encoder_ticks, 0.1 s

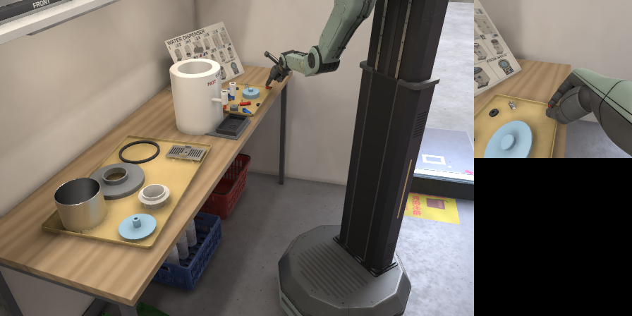R joints 103 27 50 -8 -29 59, -66 -718 852, 32 -46 -83, -82 -57 0, 0, tips 19 45 148, 22 67 150, 8 53 84, -13 49 75. Torso joints 772. Base. Camera 1014 908 1683, -40 -73 -55, -87 50 -4
3225,2357,2622,1954,1713,2718,0,19,45,148,22,67,150,8,53,84,-13,49,75,772,0,0,2048

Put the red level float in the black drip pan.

3221,2333,2699,1962,1659,2710,0,20,55,146,23,57,147,8,53,80,-13,49,72,772,0,0,2048
